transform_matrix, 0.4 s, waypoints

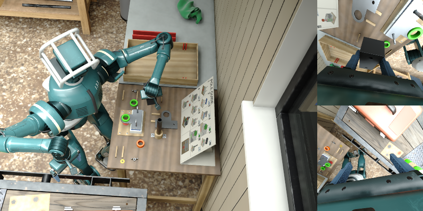R 342 -337 411, 0 0 -100, 0 -100 0, 110. L 284 288 196, -29 34 -90, -65 -75 -7, 54. Base. Camera 980 -611 1871, -31 44 -84, 78 62 4
right matrix: 1.000 0.000 0.000 0.342 0.000 -1.000 -0.001 -0.337 0.000 0.001 -1.000 0.411; gripper: 0.110
left matrix: 0.700 -0.654 -0.285 0.284 -0.567 -0.753 0.335 0.288 -0.434 -0.073 -0.898 0.196; gripper: 0.054
base: 0.000 0.000 0.000

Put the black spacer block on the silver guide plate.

right matrix: 1.000 0.000 0.000 0.342 0.000 -1.000 0.000 -0.338 0.000 0.000 -1.000 0.411
left matrix: 0.482 -0.820 -0.308 0.311 -0.689 -0.572 0.445 0.197 -0.542 -0.002 -0.841 0.178; gripper: 0.041
